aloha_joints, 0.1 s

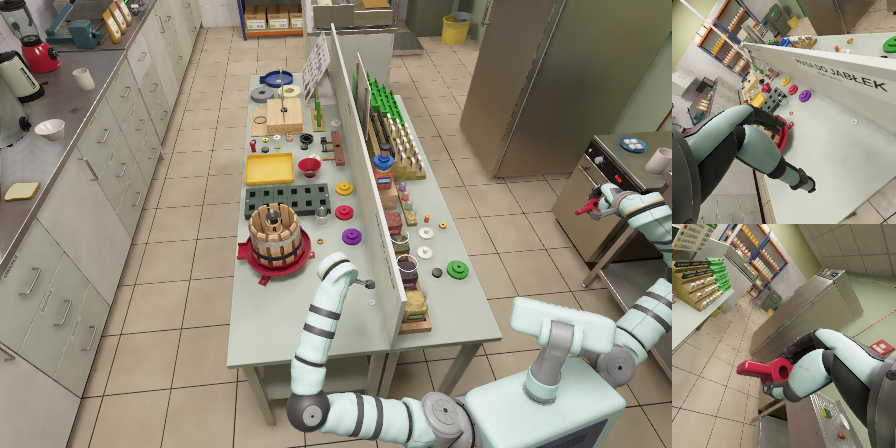R joints 142 95 -64 109 140 -152 123, 431 -363 481, 30 -17 -94, 81 -47 34, 31, tips 14 16 104, 18 59 105, 3 60 105. L joints 99 99 -44 103 136 -104 53, 495 338 342, 0 0 -100, -97 26 0, 78, tips 13 6 104, 18 -85 105, 3 -84 105. Torso joints 146. Base. Camera -66 531 1221, 64 -21 -74, -30 -95 0
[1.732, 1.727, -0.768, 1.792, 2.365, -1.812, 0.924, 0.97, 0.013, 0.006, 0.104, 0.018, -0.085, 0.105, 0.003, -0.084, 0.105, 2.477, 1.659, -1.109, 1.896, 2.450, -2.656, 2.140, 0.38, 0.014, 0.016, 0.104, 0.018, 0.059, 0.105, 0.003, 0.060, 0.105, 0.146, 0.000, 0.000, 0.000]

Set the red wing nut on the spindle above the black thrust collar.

[1.730, 1.727, -0.768, 1.791, 2.364, -1.810, 0.922, 0.97, 0.013, 0.006, 0.104, 0.018, -0.084, 0.105, 0.003, -0.084, 0.105, 2.479, 1.656, -1.111, 1.893, 2.451, -2.659, 2.141, 0.19, 0.014, 0.038, 0.098, 0.017, 0.046, 0.101, 0.003, 0.052, 0.103, 0.146, 0.010, 0.033, 0.000]
